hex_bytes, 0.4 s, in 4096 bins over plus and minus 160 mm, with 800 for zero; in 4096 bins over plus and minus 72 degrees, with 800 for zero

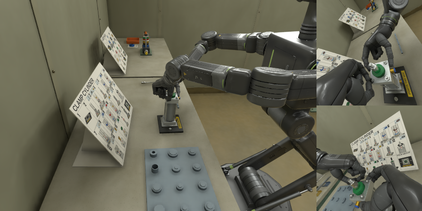R 65 466 846, 8 34 -94, -100 0 -9, 52, tips 14 10 124, 24 76 125, 6 77 125, -10 43 56, -22 42 51. L 41 464 793, 0 100 0, 48 0 -88, 0, tips 18 -41 103, 19 -54 105, 7 -43 67, -10 -40 60, -21 -40 54. Base. Camera 614, 1 53 85, 100 -2 0

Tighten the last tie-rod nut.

8008008008008008009C880080080080A80F80A8008008008008008008008008007FD7F17FF8097FA87BFC37F18B88547C772288680180082980180182B7FC801816800800800
